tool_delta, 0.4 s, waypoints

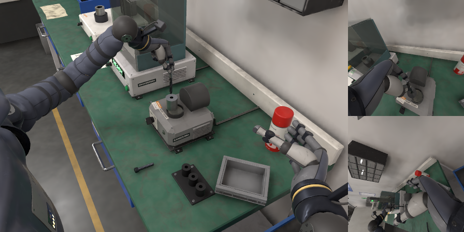R 197 388 402, -48 -8 87, 80 38 47, 96, tips 15 -12 123, 21 106 124, 4 106 125, -13 107 122, -28 104 102. L -14 538 853, 39 91 -15, -35 0 -94, 0, tips 15 -36 124, 16 -55 126, 6 -45 63, -10 -43 56, -22 -42 51. Camera 834, 0 66 75, 100 0 0

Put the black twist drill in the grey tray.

R500500500 L535515498497500505500t501488496i502512496m500501501r500500500l500500500
